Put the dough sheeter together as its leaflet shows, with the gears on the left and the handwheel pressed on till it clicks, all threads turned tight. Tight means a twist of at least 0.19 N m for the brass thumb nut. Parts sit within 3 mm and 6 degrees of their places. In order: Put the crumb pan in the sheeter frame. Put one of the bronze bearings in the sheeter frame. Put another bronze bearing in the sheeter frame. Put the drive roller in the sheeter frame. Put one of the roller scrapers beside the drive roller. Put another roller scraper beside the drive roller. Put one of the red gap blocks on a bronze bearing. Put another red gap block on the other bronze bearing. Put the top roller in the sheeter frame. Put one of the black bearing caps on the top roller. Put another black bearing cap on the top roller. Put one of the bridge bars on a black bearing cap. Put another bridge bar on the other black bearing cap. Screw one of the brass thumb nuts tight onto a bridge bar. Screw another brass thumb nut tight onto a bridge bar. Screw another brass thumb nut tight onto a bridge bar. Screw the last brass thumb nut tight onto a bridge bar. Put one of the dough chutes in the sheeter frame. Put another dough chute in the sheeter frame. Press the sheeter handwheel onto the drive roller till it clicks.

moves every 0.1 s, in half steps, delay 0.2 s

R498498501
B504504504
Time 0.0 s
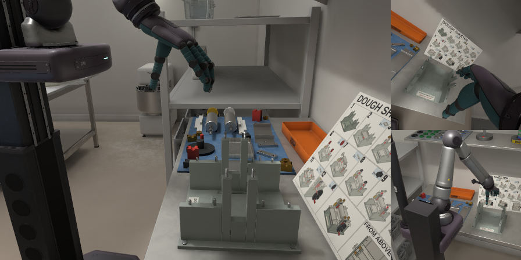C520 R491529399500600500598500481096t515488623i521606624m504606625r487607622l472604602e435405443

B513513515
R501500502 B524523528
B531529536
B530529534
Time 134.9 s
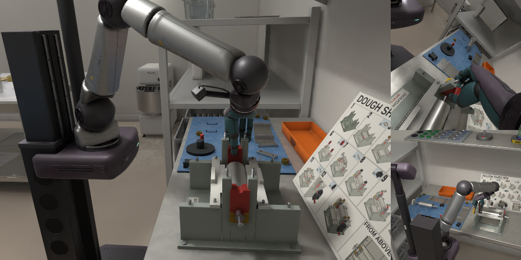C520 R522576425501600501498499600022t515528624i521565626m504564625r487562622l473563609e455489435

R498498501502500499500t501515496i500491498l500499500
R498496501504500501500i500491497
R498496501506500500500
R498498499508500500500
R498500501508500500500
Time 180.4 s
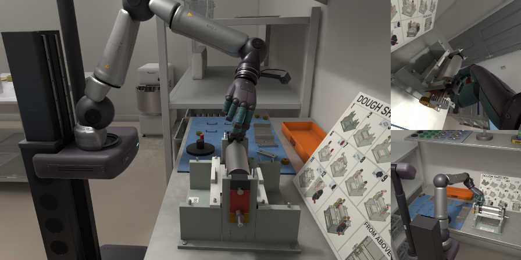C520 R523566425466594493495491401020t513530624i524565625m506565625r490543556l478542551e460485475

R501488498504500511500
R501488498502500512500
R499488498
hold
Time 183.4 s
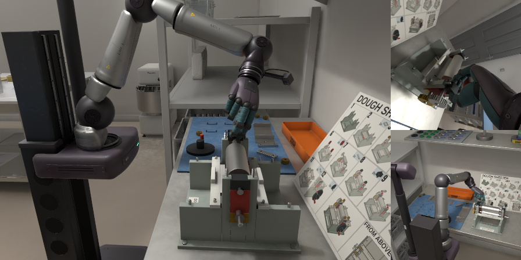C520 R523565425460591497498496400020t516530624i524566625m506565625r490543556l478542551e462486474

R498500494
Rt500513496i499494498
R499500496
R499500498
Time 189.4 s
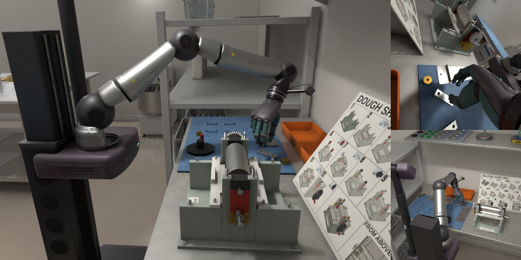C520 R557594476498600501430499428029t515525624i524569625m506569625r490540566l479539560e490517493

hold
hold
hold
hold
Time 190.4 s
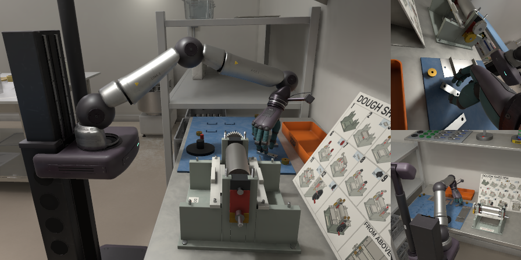C520 R559601479500600500428500431029t515525624i524569625m506569625r490540566l479539560e493522494

R498510499
hold
Ri500500501
hold
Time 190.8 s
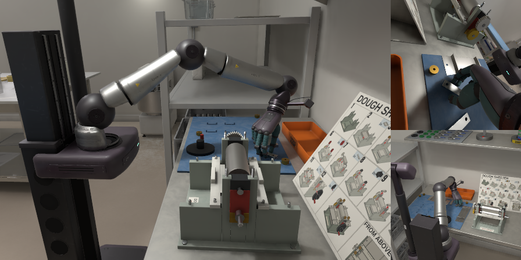C520 R559604479500600500428500431029t515525624i524569625m506569625r490540566l479539560e494523494

R498502499498500501500
hold
hold
Rt500510501i500494500m500490501
hold
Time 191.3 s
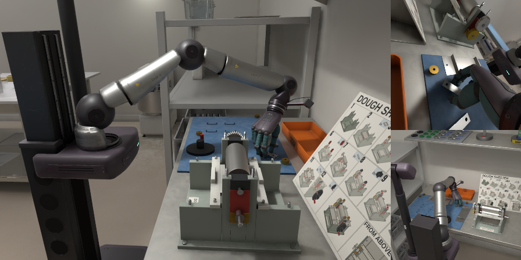C520 R558604479500600499428499431029t515525624i524569626m506569625r490540566l479539560e494523495

Rt500505500i500493500m500495500
R497504497t500503499i500494500m500503499
Rt501508497i499498499m500496498r500500499
Rt501514496i499497498m500493498r500500497l500501498
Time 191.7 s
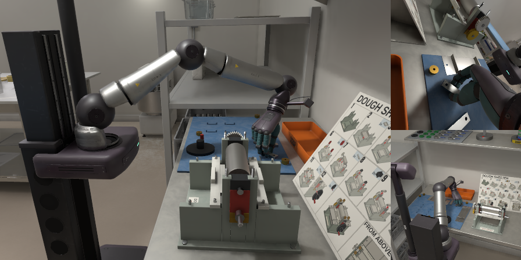C520 R559604479500600500428500431018t515529626i524563626m506561626r490540566l479539560e493523495

Rt502517495i499495497m500491497l501500497
Ri499494498m499493497r500500497l501500497
Rr500500497l501500497
R497500497r500500497
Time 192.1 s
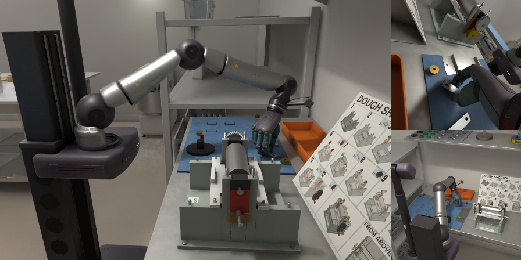C520 R559604479500600500428500431016t515531624i524562625m507561625r490540563l479539557e494523495

R496492495500500500500r500500497l500500498
R495480491r500500497l500500498
R489462478503496497500
R481444460505492494500r500501498l500501498
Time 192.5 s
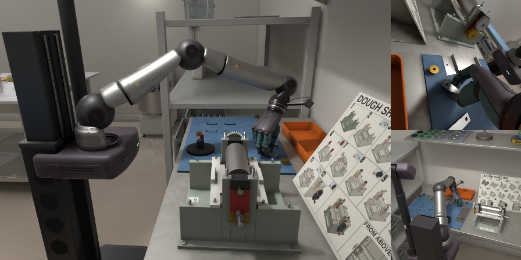C520 R558604479500600500428500431015t515531624i523562625m506561625r490540560l479539554e493523494

R474430437508488493500
R467420418510484491500e447408456
R462412403510482491500t501514496m500493497r499501499l500501499e438404448
R458408398510480491500
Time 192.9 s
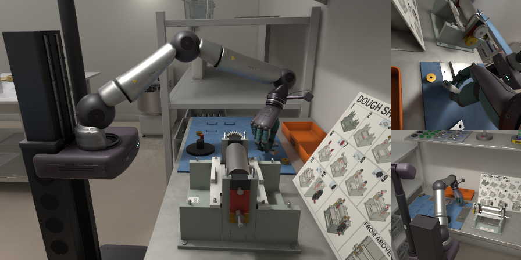C520 R556595472503600503431504428015t515531624i523562625m506561625r491541558l479540552e487511490

R458408396510480493500
R460408395509480495500r500501499l500501499
R460408395507480496500
R459408393505480496500
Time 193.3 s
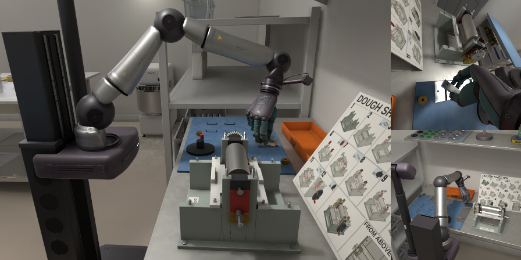C520 R551582458507599509439511422015t515531624i523562625m506561625r490542557l478541551e478499484

R457410394505480496500
R458414391503478497500
R455428386502478499500
R454446378500476500500
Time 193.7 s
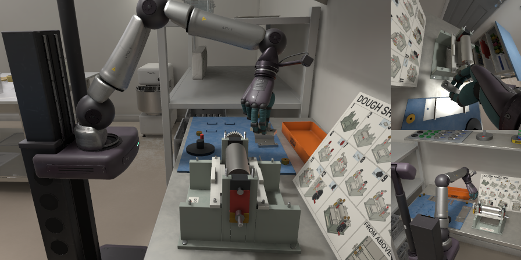C520 R544567440508599514449516415015t515531624i523562625m506561625r490542556l478542551e468490476

R451464373498474501500
R449474369496474501500
R449476369494474502500
R449478369490474503500
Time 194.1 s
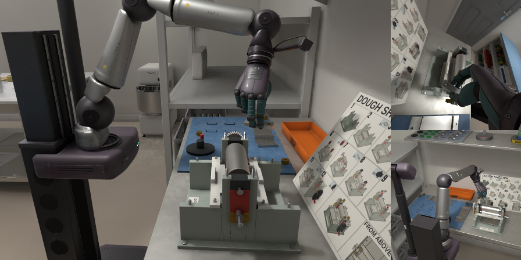C520 R537557421506599516461517409015t515531624i523562625m506561625r490542556l478542551e460485470

R450478371488474502500t500514496m500492497r500501500
R451478375486474502500
R455486386484476503500
R458496398484480503500
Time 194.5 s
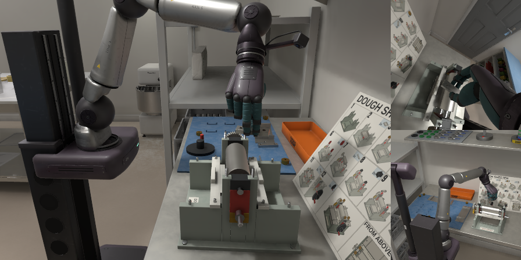C520 R527553396502599512477512403015t515531624i523562625m506561625r490543556l478542551e455483463

R466512416486484502500
R472528437488488502500
R483536459492490500500
R489536476494494500500
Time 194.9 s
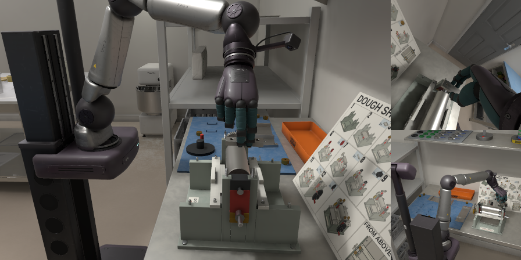C520 R521553379500600504488504401015t514531624i523562625m507561625r490543556l478542551e454482460

R494526487
R494516495
R498506499
hold
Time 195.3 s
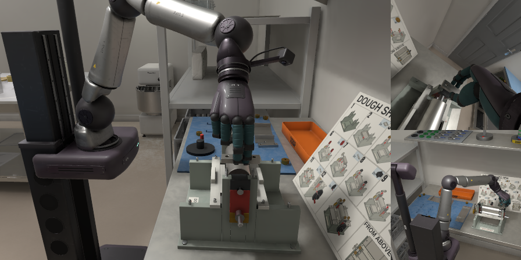C520 R519559375499600501492501400015t514531624i523562625m507561625r490543556l478542551e455483459

hold
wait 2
Ri500495499m499491496
hold
hold
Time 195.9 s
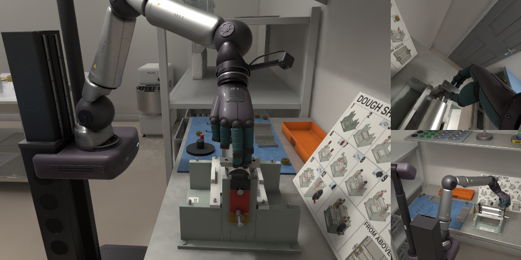C520 R519560375499600500492500400015t514531624i523562625m507561625r490543556l478542551e455483459

R499502502500498500500
R498504501498492501500
R500508500496490501500
R500510500
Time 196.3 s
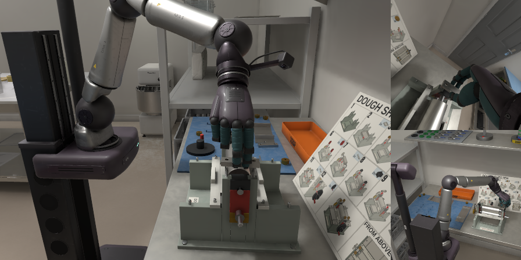C520 R519560375499600500492500400015t514531624i524562625m506561625r490543556l478542551e455483460

R498512501
R498512501
R498512501
R498512501
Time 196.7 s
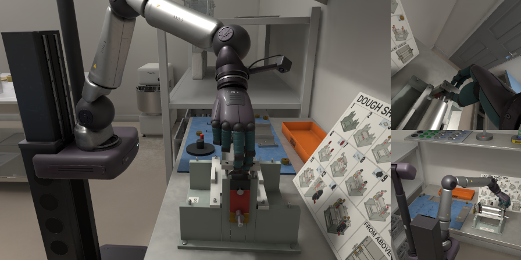C520 R519562375499600499496498400015t514531624i524562625m506561625r490543556l478542551e455483460

R498512501
R498510501
R498510501
R498510499
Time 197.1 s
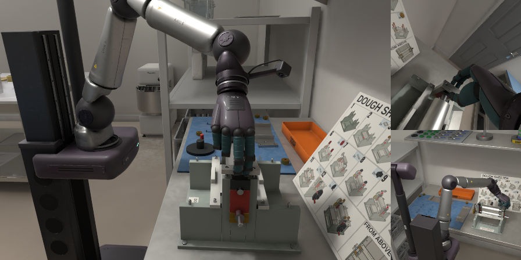C520 R519564375499600499496499400015t514531624i524562625m506561625r490543556l478542551e456483460

R498510499
hold
hold
Rt501513497m500490496
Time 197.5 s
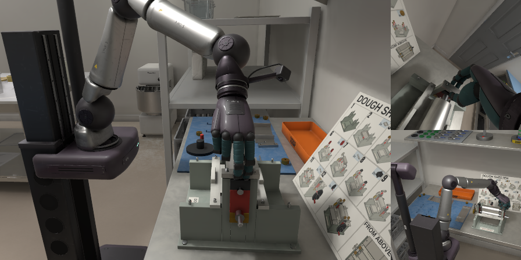C520 R519566375499600499496498400015t514531624i524562625m506561625r490543556l478542551e457484459

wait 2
Rt501510498i499496499m499493497
Rt500504499i500499500m499498499
Rt500499500i500501500m500501500
Rt500497500i500503500m500503500
Rt500495500i500505500m500505500
Rt500494500i500507500m500508500r500498503l500498504
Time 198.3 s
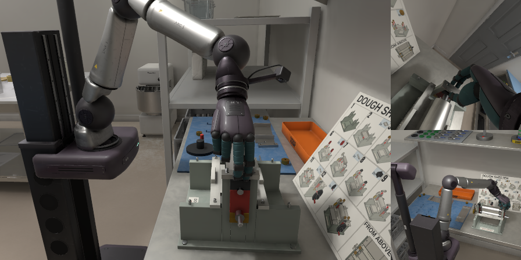C520 R519566375499600499496498400017t514530625i524562626m506561625r490543556l478542551e457484459

R498498501t500497500i500504500m500505500r500497504l500499503
Rr500500505l501498505
Rr500499503
Rr500500502l500500502
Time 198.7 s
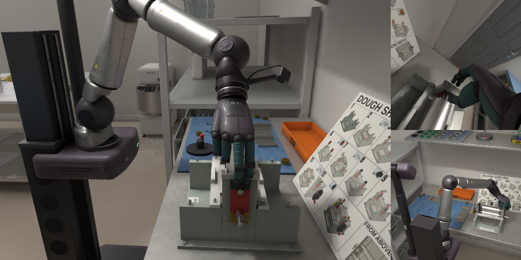C520 R519566375499600499496498400030t514524625i524569626m506569625r490541559l478540554e457484459

Rr500500502l500500502
Rr500500502
R498498501r500500502
Rr500500502l500500502
Rr500500502
hold
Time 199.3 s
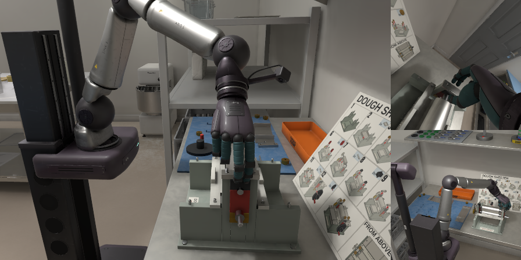C520 R519566375499600499496498400030t514524625i524569626m506569625r490541565l478539559e457484459

Rr500499501
Rl501500500
hold
R499488502
R500470508
R506454525
R515448548
R525458576500498500500
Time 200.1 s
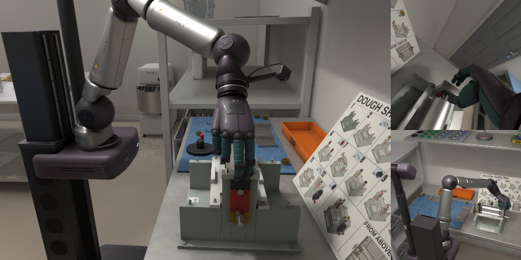C520 R520564376499600499496498400030t514524625i524569626m506569625r490540566l479539559e455483460

R535478600
R540496617
R543508627e492496528
R544510631502498499500
